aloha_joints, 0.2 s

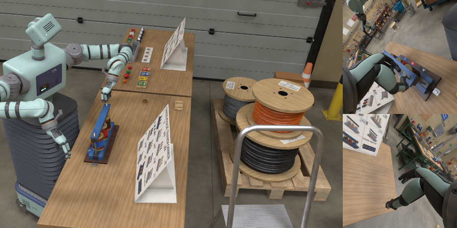R joints 90 90 -69 102 -128 82 -151, 562 -381 1061, 0 0 -100, 97 -26 0, 66, tips 12 0 105, 18 79 106, 3 79 105. L joints 77 67 -53 121 121 -74 10, 422 95 1009, 0 0 -100, -18 98 0, 9, tips 15 -23 91, 15 -53 92, 6 -37 56. Torso joints 215. Base. Camera 1469 -1170 2085, -37 73 -58, 87 49 6
[1.352, 1.166, -0.918, 2.106, 2.113, -1.283, 0.177, 0.11, 0.015, -0.023, 0.091, 0.015, -0.053, 0.092, 0.006, -0.037, 0.056, 1.568, 1.571, -1.211, 1.774, -2.231, 1.432, -2.632, 0.82, 0.012, 0.000, 0.105, 0.018, 0.079, 0.106, 0.003, 0.079, 0.105, 0.215, 0.000, 0.000, 0.000]

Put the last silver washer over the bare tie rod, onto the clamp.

[1.335, 1.164, -0.922, 2.113, 2.091, -1.271, 0.174, 0.08, 0.014, -0.024, 0.090, 0.015, -0.050, 0.091, 0.006, -0.037, 0.056, 1.568, 1.571, -1.211, 1.774, -2.231, 1.432, -2.633, 0.81, 0.012, 0.001, 0.105, 0.018, 0.078, 0.106, 0.003, 0.079, 0.105, 0.215, 0.000, 0.000, 0.000]
